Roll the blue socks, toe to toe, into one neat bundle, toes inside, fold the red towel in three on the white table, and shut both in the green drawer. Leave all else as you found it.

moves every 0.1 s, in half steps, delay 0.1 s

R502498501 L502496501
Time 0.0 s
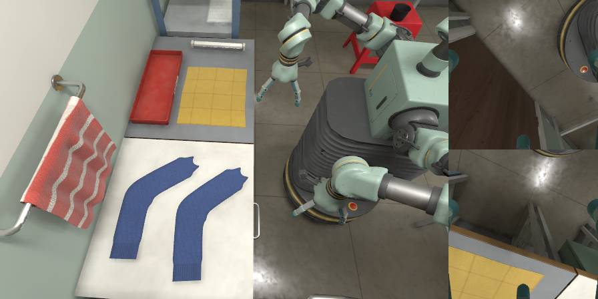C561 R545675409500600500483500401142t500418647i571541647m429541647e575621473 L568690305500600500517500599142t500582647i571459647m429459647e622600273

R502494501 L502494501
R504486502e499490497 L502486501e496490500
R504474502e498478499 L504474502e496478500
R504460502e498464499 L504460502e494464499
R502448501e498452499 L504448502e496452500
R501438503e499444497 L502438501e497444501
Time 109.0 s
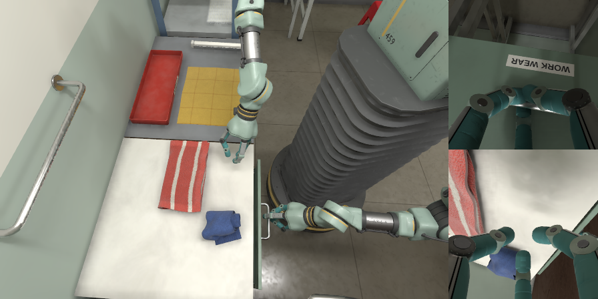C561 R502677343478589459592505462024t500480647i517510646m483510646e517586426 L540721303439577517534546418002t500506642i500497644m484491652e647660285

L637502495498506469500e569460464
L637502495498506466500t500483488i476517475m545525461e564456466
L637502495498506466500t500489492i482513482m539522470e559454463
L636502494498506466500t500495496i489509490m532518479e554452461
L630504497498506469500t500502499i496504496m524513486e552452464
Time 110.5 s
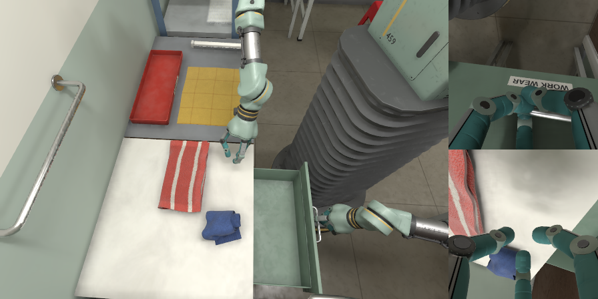C561 R502677343478589459592505462024t500480647i517510646m483510646e517586426 L580721301470593518543531415008t500507641i491500637m482492651e664647274

Lt500508504i512496508m518508493
Lt500507503
hold
Lt500496498i499502498m525514487
Lt500484492i483511486m540522474
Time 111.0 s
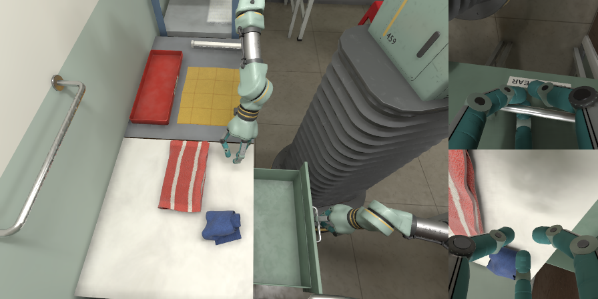C561 R502677343478589459592505462024t500480647i517510646m483510646e517586426 L581721301470594518543530415011t500514644i502497644m480490652e665646274

Lt500475484i472517472m550528457
Lm549528456
Lt500487491i485511485m541522467
Lt500494496i492507493m534518477
Lt500500499i499502499m527513485
Lt500506502i506498504m519509491
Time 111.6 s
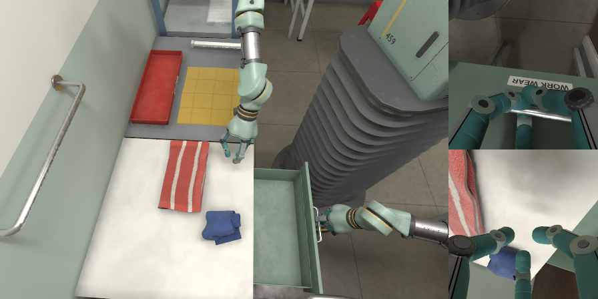C561 R502678343478589459592505462024t500480647i517510646m483510646e517586426 L580722301470594518543530415005t500508642i495499639m484493651e664647274

Lt500507503i508496505m516507493
hold
Lt500497499i498502499m525513487
Lt500483491i482512485m539521473
Lt500474483i472518471m549527456
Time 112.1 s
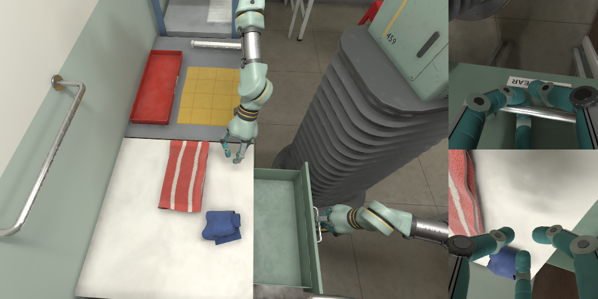C561 R502677343478589459592505462024t500480647i517510646m483510646e517586426 L581722301470594518543530415008t500513644i499497643m482491652e664647274

Lt500479486i477515476
Lt500487492i485511485m541522467
Lt500494496i492506492m534518476
Lt500500499i499502498m527514484
Lt500506503i506498504m519509491
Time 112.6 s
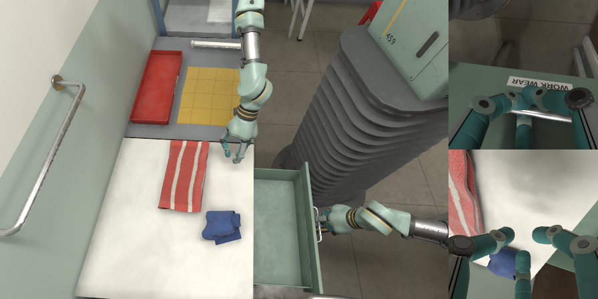C561 R502678343478589459592505462024t500480647i517510646m483510646e517586426 L580722301470594518543530415004t500508641i494499639m485493650e664647274

Lt500508504i509495506m515507494
Lt500506503m515508493
Lt500498499i499501499m523512488
Lt500484491i483511486m537521474
Lt500474484i472518472m548527458
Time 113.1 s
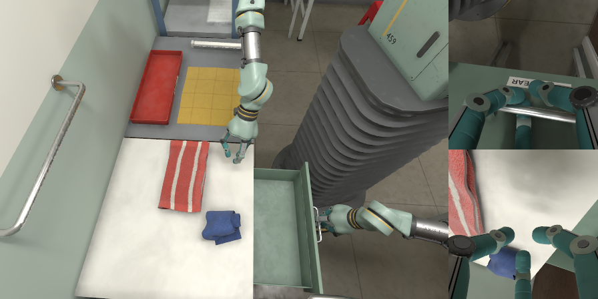C561 R502677343478589459592505462024t500480647i517510646m483510646e517586426 L581722301470594518543530415009t500513644i500496643m482491652e664647274

Lm548526457
Lt500487491i484511484m542522466
Lt500493495i491507492m535518475
Lt500500499i498503498m528514483
Lt500506502i505498503m520510490
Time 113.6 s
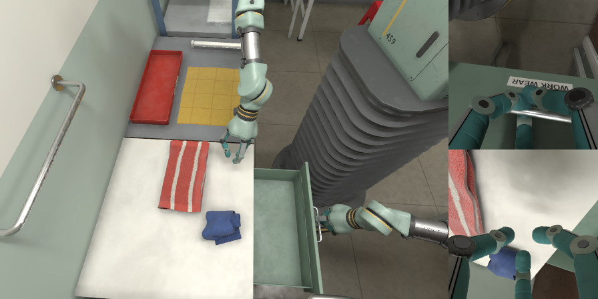C561 R502678343478589459592505462024t500480647i517510646m483510646e517586426 L580722301470594518543530415004t500508641i494499639m485493651e664647274

Lt500508504i509495506m515507494
Lt500506503m516507493
Lt500499500i502500501m521511489
Lt500485493i485510488m536520476
Lt500475485i473517474m547526460
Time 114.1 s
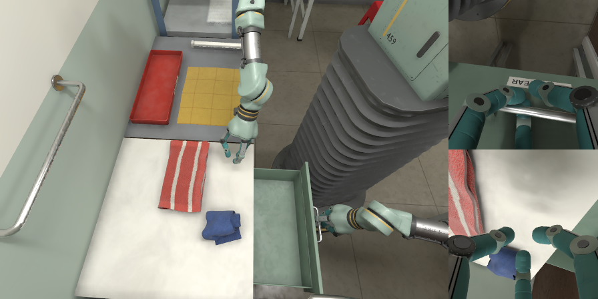C561 R502677343478589459592505462024t500480647i517510646m483510646e517586426 L581722301470594518543530415009t500514644i501496643m482491652e664647274

Lt500478485i475516474m548526457
L518496502t500486491i484512484m541522466
Lt500493495i491507491m535518475
Lt500499499i498503498m528514483
Lt500505502i505498503m520509490
Lt500508503i508496505m515507493
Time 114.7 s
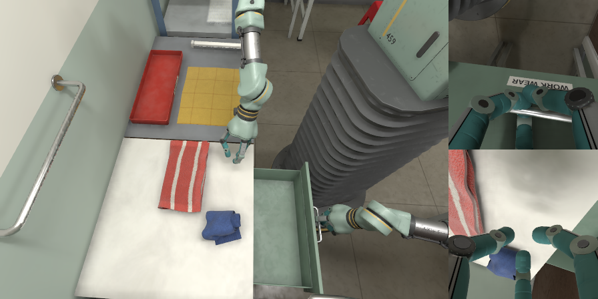C561 R502678343478589459592505462024t500480647i517510646m483510646e517586426 L580722301470594518543530415005t500509642i495499640m485493651e664647274

hold
Lt500499500i501500501m521511490
Lt500486493i485510488m536520476
Lt500475485i474517474m547526460
Lt500478485i476516474m548526457
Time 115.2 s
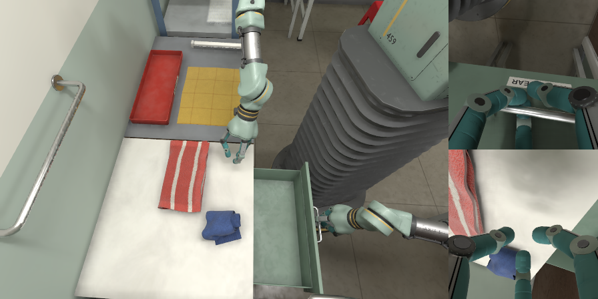C561 R502677343478589459592505462024t500480647i517510646m483510646e517586426 L580722301470594518543530415005t500509642i495498640m484492651e664647274

Lt500486491i484511484m542522466
Lt500493495i491507492m535518475
Lt500499499i498503498m528514483
Lt500505502i505498503m520509490
Lt500508503i509495505m515507493
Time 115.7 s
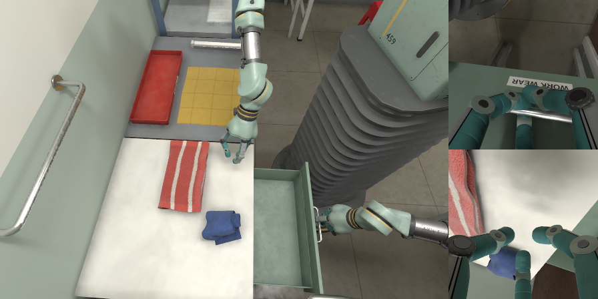C561 R502677343478589459592505462024t500480647i517510646m483510646e517586426 L580722301470594518543530415005t500509642i495499639m485493651e664647274

Li508495505
Lt500501501i503499502m519510491
Lt500487494i486510490m534519478
Lt500476486i474517476m546525462
Lt500476485i475517474m548526457
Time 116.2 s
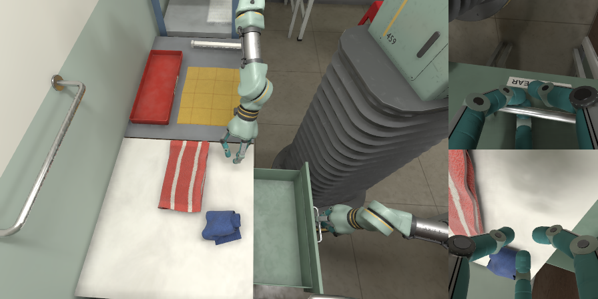C561 R502677343478589459592505462024t500480647i517510646m483510646e517586426 L580722301470594518543530415005t500509642i496498640m484492651e664647274

Lt500482487i480513478m543524461
L517494500t500492494i491506490m534518474
L517490500t500508501i511494503m512505490
L516488499t500519505i525485508m497496496
L516480499t500519505i525485508m495496496
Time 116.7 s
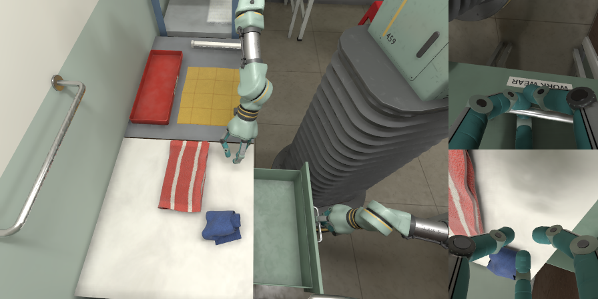C561 R502678343478589459592505462024t500480647i517510646m483510646e517586426 L581722301471594518543530415011t500514643i501495641m481490650e664647274

L518462496t500512504i519491506m498497496
L523442495500500506500m502500495
L527422496495498515500t500499501i504501501m507502495
L525406500491498531500m505502497e578452506
L510392507488496548500i501501500m502501501e600462540
